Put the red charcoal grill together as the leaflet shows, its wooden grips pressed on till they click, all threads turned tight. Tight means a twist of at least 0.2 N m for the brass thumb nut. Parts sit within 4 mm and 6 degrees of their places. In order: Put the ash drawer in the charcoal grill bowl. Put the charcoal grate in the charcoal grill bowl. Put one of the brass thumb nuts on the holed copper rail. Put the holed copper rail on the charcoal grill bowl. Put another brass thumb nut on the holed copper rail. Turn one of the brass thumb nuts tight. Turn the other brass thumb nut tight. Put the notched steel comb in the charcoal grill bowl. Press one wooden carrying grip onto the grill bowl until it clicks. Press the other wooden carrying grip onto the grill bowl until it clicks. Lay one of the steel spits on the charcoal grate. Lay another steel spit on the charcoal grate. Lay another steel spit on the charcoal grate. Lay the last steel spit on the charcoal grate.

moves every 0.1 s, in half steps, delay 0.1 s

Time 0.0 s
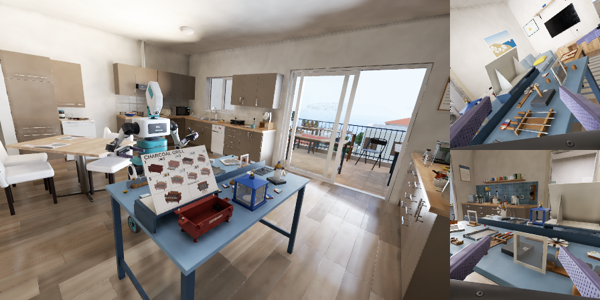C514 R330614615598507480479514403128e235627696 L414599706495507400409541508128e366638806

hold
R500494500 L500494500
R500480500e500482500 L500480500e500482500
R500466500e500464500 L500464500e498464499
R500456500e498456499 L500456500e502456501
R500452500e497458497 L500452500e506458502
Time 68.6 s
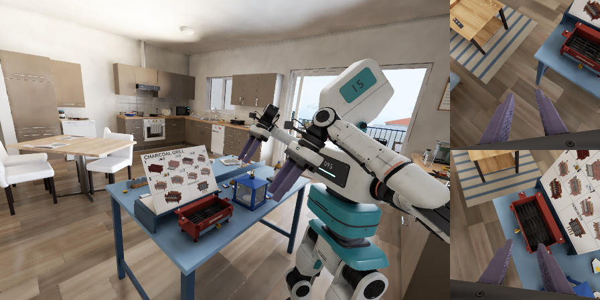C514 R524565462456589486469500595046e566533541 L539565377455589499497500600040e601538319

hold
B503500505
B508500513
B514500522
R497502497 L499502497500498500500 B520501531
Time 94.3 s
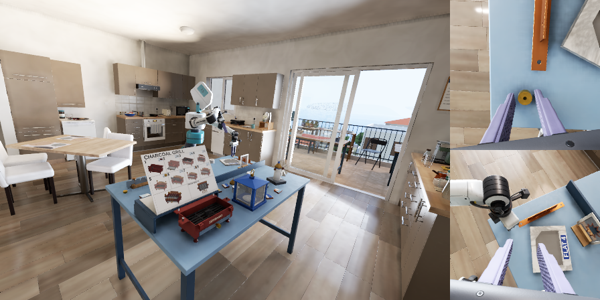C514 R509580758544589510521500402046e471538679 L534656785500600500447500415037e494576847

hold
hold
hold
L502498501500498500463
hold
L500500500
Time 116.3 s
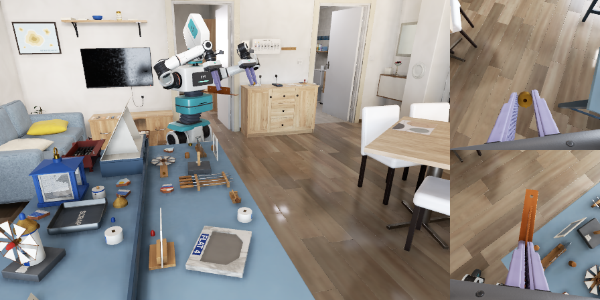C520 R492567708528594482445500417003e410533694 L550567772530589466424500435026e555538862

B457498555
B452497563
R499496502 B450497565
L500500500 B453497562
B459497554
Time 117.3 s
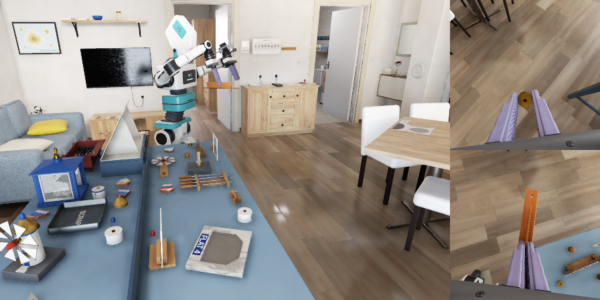C520 R493566755533594491475500403003e421533713 L526566835540589477449500414026e504538918

B499500466
R494496500 L496498499 B498500455
B497501445
B496501437
R498498501 L499500498 B496500432
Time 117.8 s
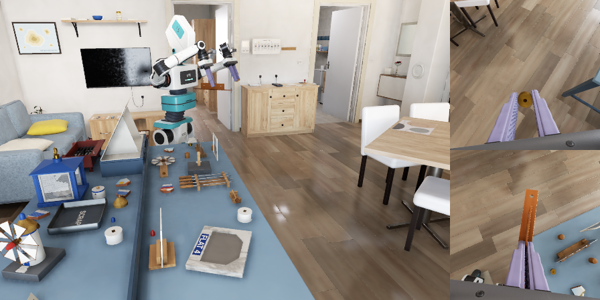C520 R480567742532594487462500408003e402534711 L525567816536589472438500422026e515538902

R496496501 B496500428
B496500426
B496500428
B497500432
B497500438
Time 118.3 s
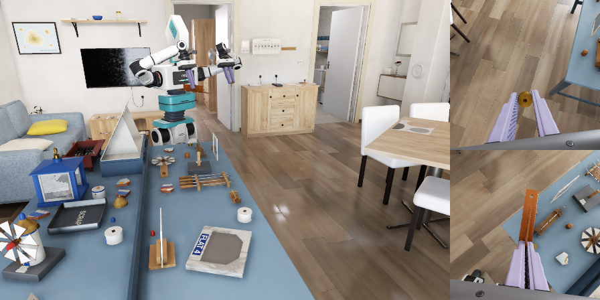C520 R448567725527594479438500422003e364534717 L512567784527589463419500442026e525538869

B497500446
B498500456
L501498504 B498500468
R502498501 B499500481
B500500493
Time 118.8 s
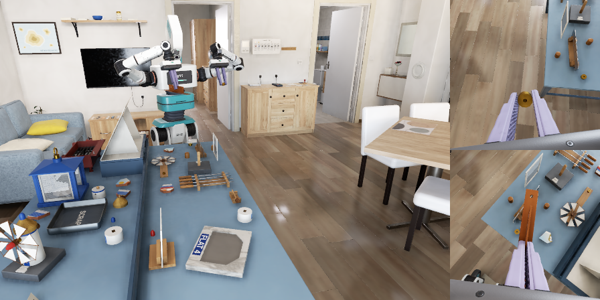C520 R423567719522594474424500435003e339534728 L497567764519589459409500459026e528538844

R504498501 L502500501
hold
hold
hold
R476488488498502501500
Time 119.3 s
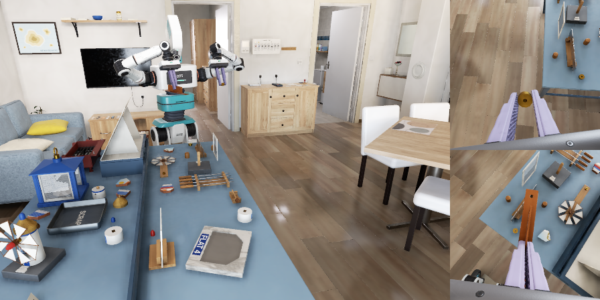C520 R423567719522594474423500436003e340533728 L497567764519589458408500460026e528538845

R453480471496506499500
R431472456495508497500
R418466449496508499500
R413464446494510500500
R413466446492510500500
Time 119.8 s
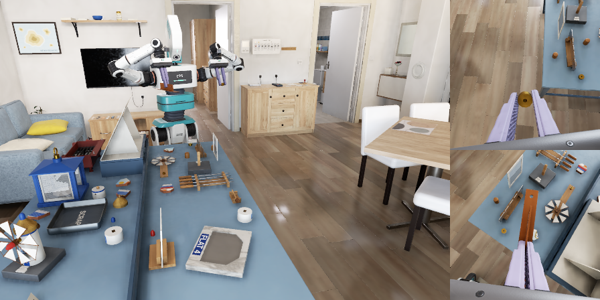C520 R409561710522593470420499440003e329535730 L497567764518589458408500460026e528538845

R413466446494510500500
R413466444494510500500
R411472445494510500500
R410480443494510500500e458510521
R412490442496510499500e459512523
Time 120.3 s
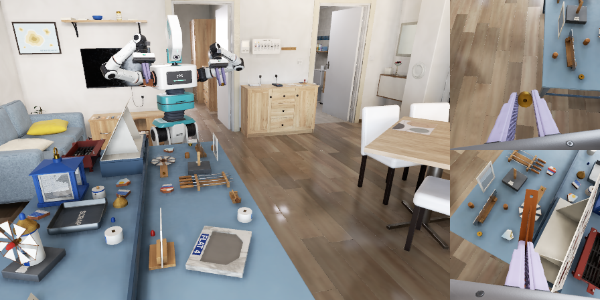C520 R382552693519591462414496448003e312539736 L497567764518589458408500460026e528538845

R414502442496512501500
R414516442498512501500
R418530441500510500500
R423542444500510500500
R428552447500512500500
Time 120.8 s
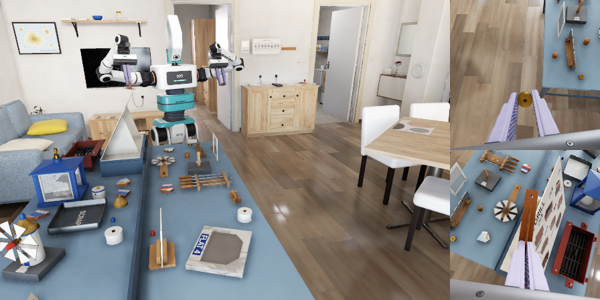C520 R358557676516590459410496457003e304546741 L497567764519589458408500460026e528538845

R435560449502510499500
R440566452504508499500
R442570453504510501500
R443572455504510501500
R443572455504508501500
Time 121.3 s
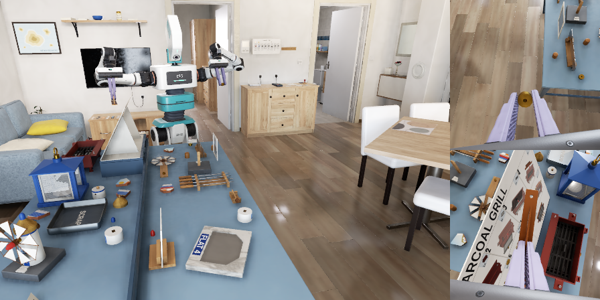C520 R342574663512591461406498465003e299551744 L497567764519589458408500460026e528538845

R442572453504508499500
R444572453502510499500
R445572455502510501500
R445572455504508501500
R446572454504508499500e523500479
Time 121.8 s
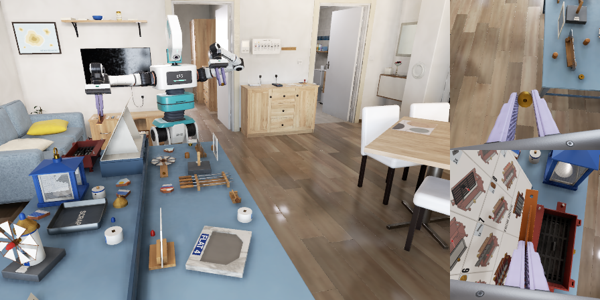C520 R326595650509593463404499473003e299555744 L497567764519589458408500460026e528538845

R446572454504510499500
R452568459502508501500
R473562476502504501500
R491548490
R501524498
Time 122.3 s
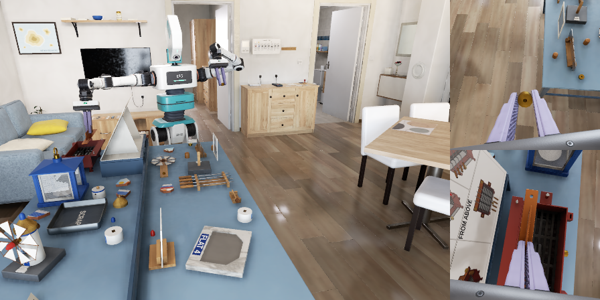C520 R312617639507594467402500480003e308558736 L497567763519589458408500460026e528538844

hold
hold
hold
hold
hold
R502496501
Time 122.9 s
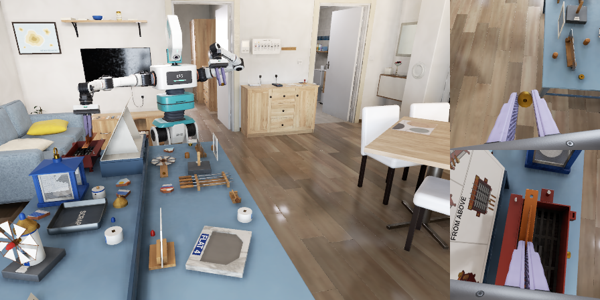C520 R312619639507594467402500480003e308558736 L497567764519589458408500460026e528538844

hold
hold
hold
R526506505
R550516510
R544524509
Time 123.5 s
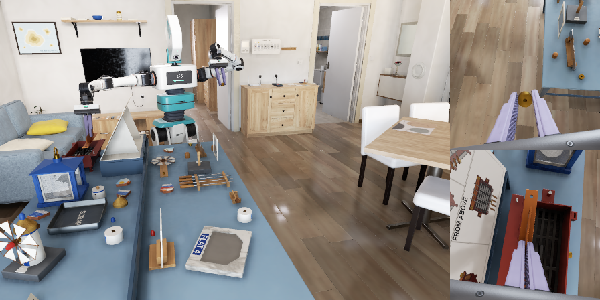C520 R315619639507594467402500480003e307558737 L497567764519589458408500460026e528538844

R524526506
R509516504
R502504501
hold
hold
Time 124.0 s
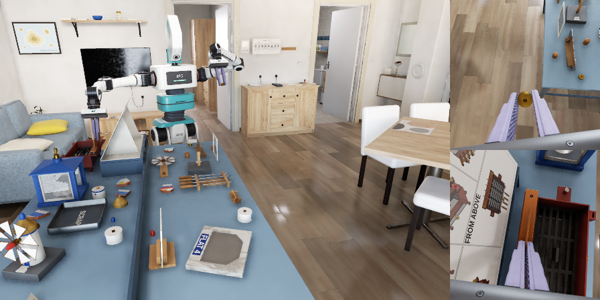C520 R321625640507594467402500480003e307560737 L497567764519589458408500460026e528538844

hold
R500502500
R500506500
R500508500
R501508502
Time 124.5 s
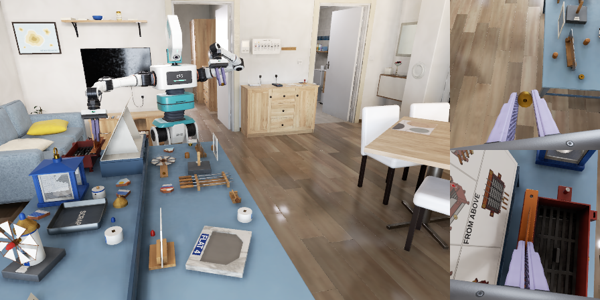C520 R321626640507594467402500480003e307560737 L497567764519589458408500460026e528538844

R501508502
R500508500
R500508500
R500508500
hold
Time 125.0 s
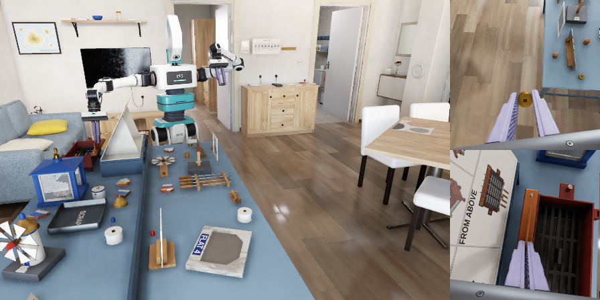C520 R321629640507594466402500480003e307561737 L497567764519589458408500460026e528538844

hold
hold
R500498500500500500500
hold
hold
hold
R500500500500500500519
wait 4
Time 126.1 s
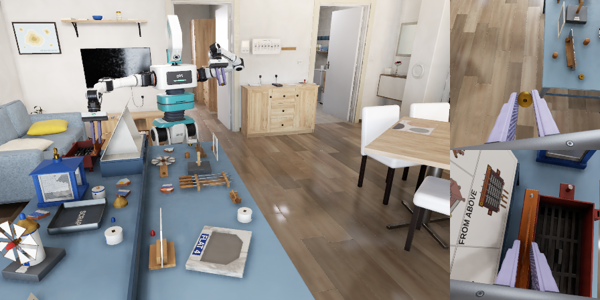C520 R321629640507594466402500480022e307561737 L497567764519589458408500460026e528538844

hold
R501494502
R499480504
R498462507
R498448509
R498444509
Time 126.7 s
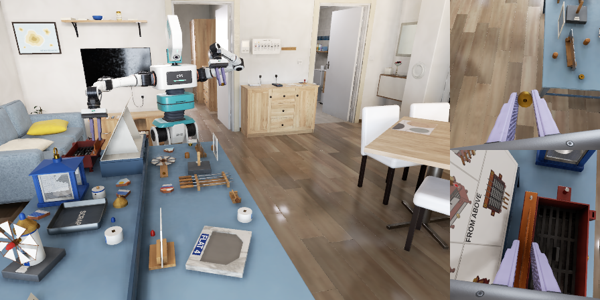C520 R321623641507594466402500480022e306560738 L497567764519589458408500460026e528538844

R498454509
R500470506
hold
hold
R500500500
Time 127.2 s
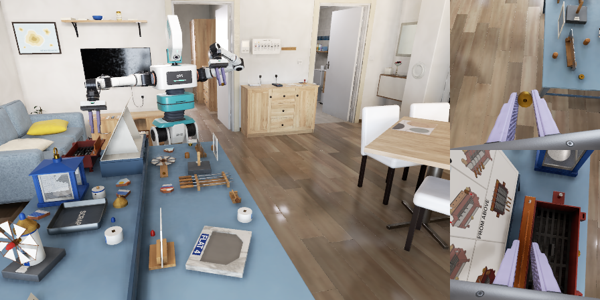C520 R321614643507594466402500480022e304558739 L497567764519589458408500460026e528538844

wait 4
R498502501
hold
hold
hold
R515478509496500501500
R529452517494498502500
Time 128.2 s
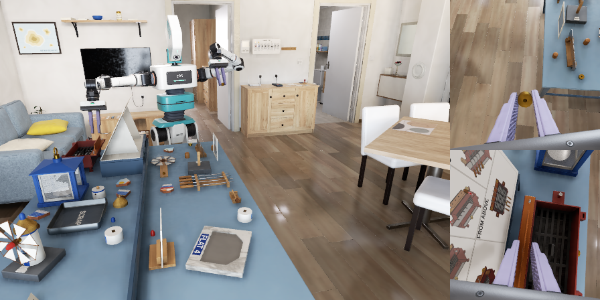C520 R320615643507594466402500480022e304558739 L497567764519589458408500460026e528538844

R542432526490496503500
R550420532488496503503
R554414533488494503500
R554414533490494503500
R554416533490494501500
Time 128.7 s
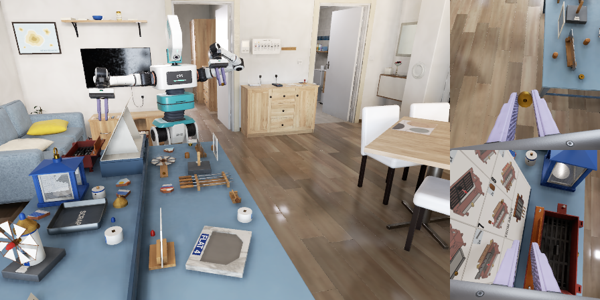C520 R334593651506590457403495476022e298555745 L497567764519589458408500460026e528538844

R555416535488494501500
R555416535488494503500
R557416535490494503500
R559420536490494503500e517474487
R563428541488494501500
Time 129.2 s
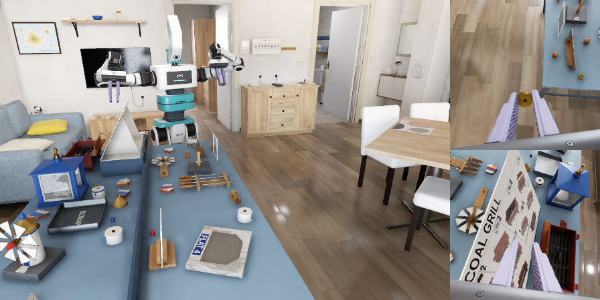C520 R348572660507585448404490472025e300552744 L497567764519589458408500460026e528538844

R571442549488492501503
R576460554489492499500
R581486557493492496500
R582512561495490495500
R578536560497490495500
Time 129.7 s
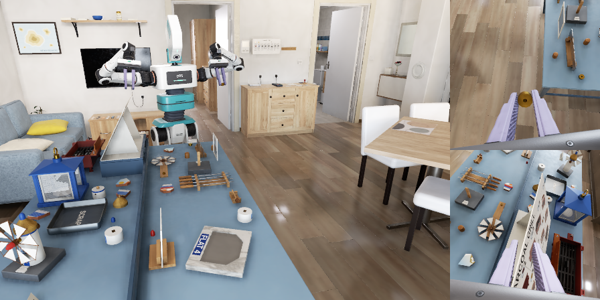C520 R367558674511579439406487467028e304547741 L497567764519589458408500460026e528538844

R573552557498492494500e498502501
R566564555500492494500e503508497
R563570552502492493503e507510494
R564576547505492497500
R564576545506492498500
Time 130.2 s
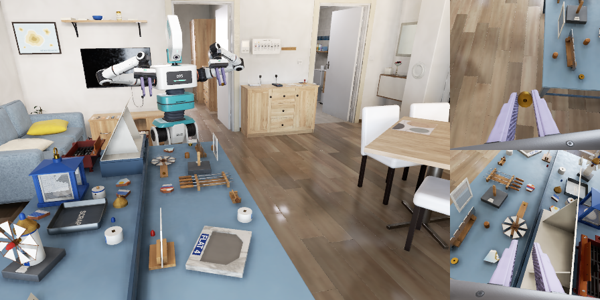C520 R387573690519577439409491460028e305549739 L497567764519589458408500460026e528538844

R565578543510492499500
R566580536513492501500
R566582532516492504500
R566582530518494506500
R565582526520494507500
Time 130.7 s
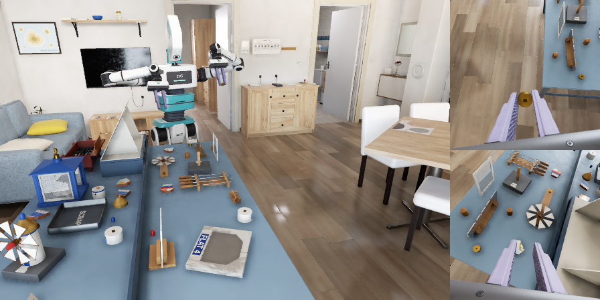C520 R405595701522583448412494453031e316552732 L497567764519589458408500460026e528538844

R564584524523494510503e577512469
R565584520526494512500
R566584516528494513500
R564584514531494515500
R564582514529494515504
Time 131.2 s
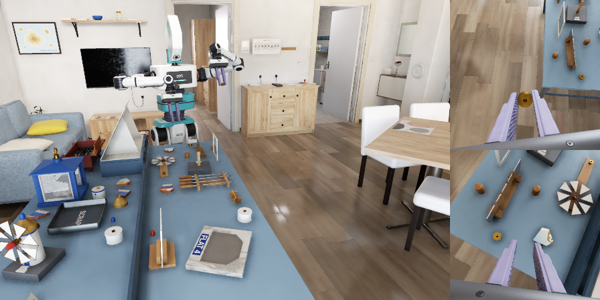C520 R424619707514594470415496448031e339557723 L497567764519589458409500460026e528538844

R564582514528494513500
R560578515528494513500
R549562512521494511500
R535542507514496507500
R517520502
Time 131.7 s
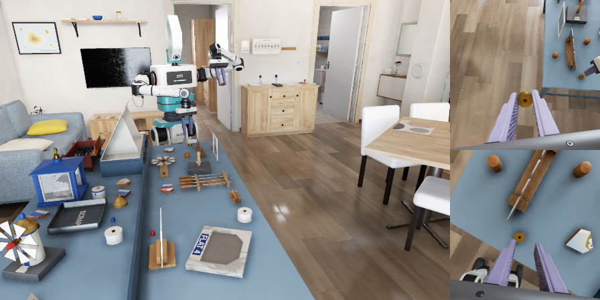C520 R440640711501600497418499443035e365566723 L497567764519589458409500460026e528538844

R504504501502500499500
hold
hold
R499518498
R498538501
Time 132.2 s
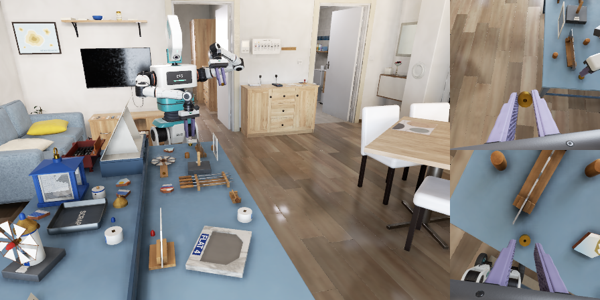C520 R442643712500600500418500442035e369569724 L497567764519589458408500460026e528538844

R497552503
R499556502
R498548501498500501500
R500534500
R500516500
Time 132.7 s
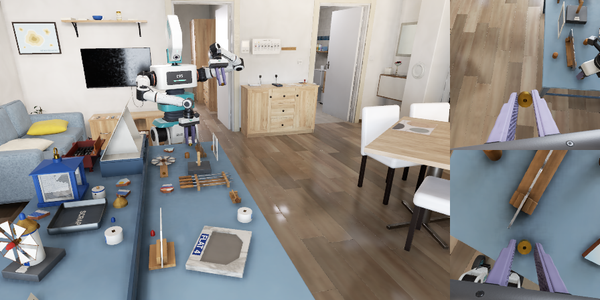C520 R442656712500600500418500442035e369574725 L497567764519589458408500460026e528538844

hold
hold
hold
R500500500500500500465
hold
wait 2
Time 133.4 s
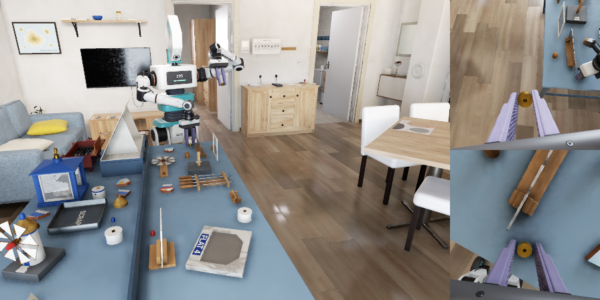C520 R442658712500600500418500442032e369575725 L497567764519589458408500460026e528538844

hold
hold
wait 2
R500474500
R500446500
R498418499499500498500
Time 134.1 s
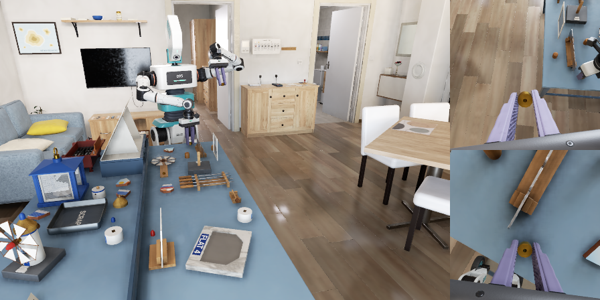C520 R442654712500600500418500442026e369574725 L497567764519589458408500460026e528538844

R496402499497498497500
R489396499492498494500
R484398500490498492500e456444491
R478398502487498491500
R476398504487496489500
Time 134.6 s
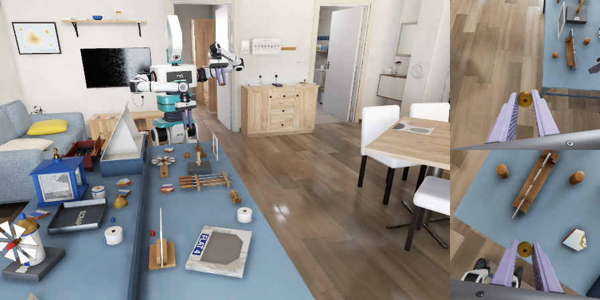C520 R438624712507599491419500441026e358558722 L497567764518589458408500460026e528538844

R477398506487496489500
R475400509487498491500
R474400511487498489500
R472400512487498489500
R472400512485496491500
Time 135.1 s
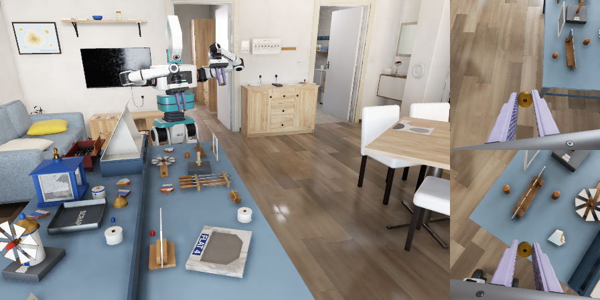C520 R431596714519596478421501439026e345547723 L497567764518589458408500460026e528538844

R474400513485496491500
R474402513487498489500
R474406511487498489500
R478424510490498492500e476468512
R486446508493498496500e486474510
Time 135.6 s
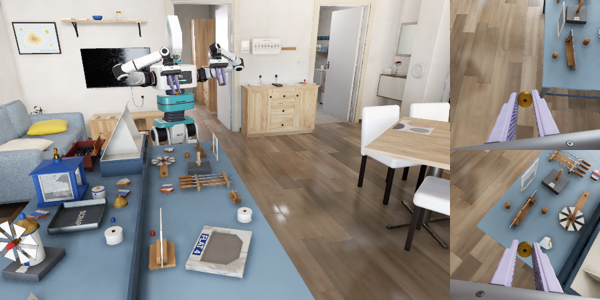C520 R424572717528590467423501436026e338540726 L497567764519589458408500460026e528538844

R495474503
hold
R499500498
hold
hold
B502500505
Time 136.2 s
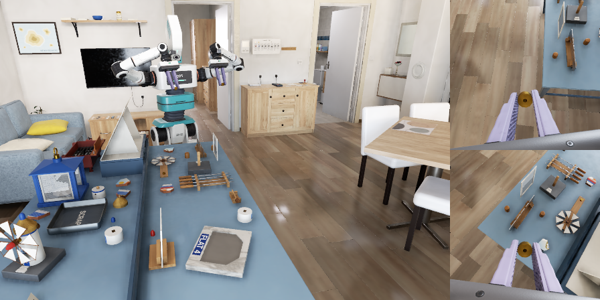C520 R423566718529589465423500436026e336536727 L497567764519589458408500460026e528538844

B505500514
B509500524
R504500501 B513500534
L502500501 B516501543
B519501551
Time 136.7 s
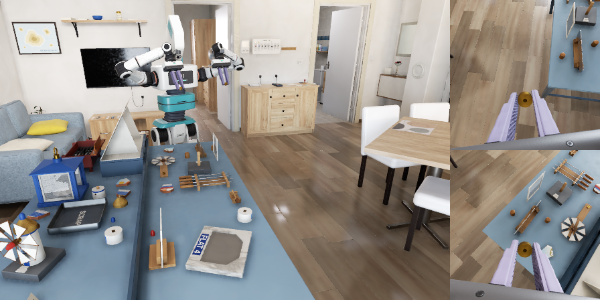C520 R434566717532589467428500431026e346536720 L504566768522589460412500453026e529538850

B522501558
R502500499 B524501564
B526502569
B527502573
L503500503 B528502576
